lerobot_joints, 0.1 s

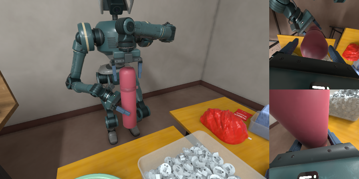R joints 0 25 -20 111 -124 42 -35, 464 -81 136, 59 69 -41, 76 -65 0, 76. L joints 93 -3 -82 69 -89 98 -116, 464 -86 318, -1 0 -100, 14 99 -1, 103. Torso joints 271. Camera 978 -264 527, -82 34 -45, 39 92 -3
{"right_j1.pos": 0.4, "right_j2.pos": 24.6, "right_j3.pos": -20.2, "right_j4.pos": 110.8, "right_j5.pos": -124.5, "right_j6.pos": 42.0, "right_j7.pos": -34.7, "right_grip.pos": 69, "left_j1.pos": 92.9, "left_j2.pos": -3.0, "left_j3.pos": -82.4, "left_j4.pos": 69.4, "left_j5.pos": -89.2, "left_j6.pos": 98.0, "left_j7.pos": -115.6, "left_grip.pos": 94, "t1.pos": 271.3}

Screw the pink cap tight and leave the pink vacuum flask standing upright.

{"right_j1.pos": 0.2, "right_j2.pos": 24.6, "right_j3.pos": -20.0, "right_j4.pos": 111.1, "right_j5.pos": -124.6, "right_j6.pos": 41.9, "right_j7.pos": -34.4, "right_grip.pos": 60, "left_j1.pos": 93.8, "left_j2.pos": -3.1, "left_j3.pos": -81.8, "left_j4.pos": 69.4, "left_j5.pos": -88.6, "left_j6.pos": 98.9, "left_j7.pos": -116.0, "left_grip.pos": 100, "t1.pos": 271.6}
